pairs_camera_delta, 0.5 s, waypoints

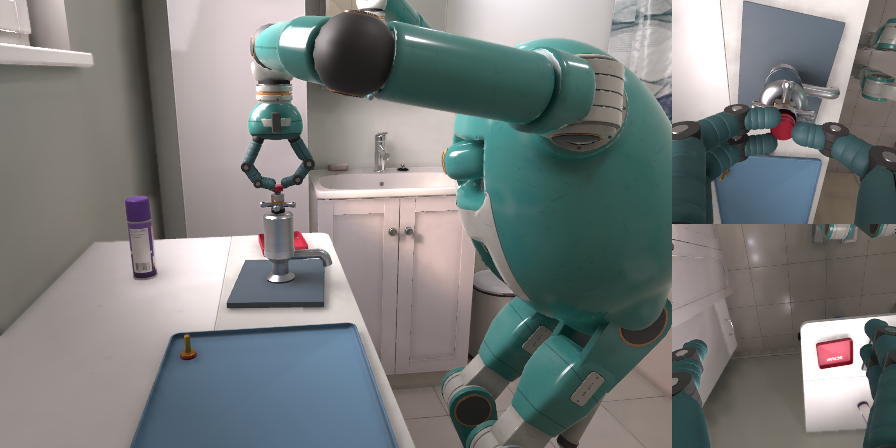R 82 -311 1249, 0 96 28, 9 27 -96, 126, tips 0 -75 146, 12 74 147, -12 74 147. L -101 -61 921, 0 96 28, 99 -4 14, 9, tips 0 14 129, 12 -10 131, -12 -12 131. Base. Camera 374, 0 -96 -28

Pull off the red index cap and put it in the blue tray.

R: position x=+0 y=+0 z=+0 | L: position x=+0 y=-11 z=-3 grip=-9 thumb thumb_x=+0 thumb_y=-11 thumb_z=-7 index index_x=+0 index_y=+9 index_z=-6 middle middle_x=+0 middle_y=+11 middle_z=-6
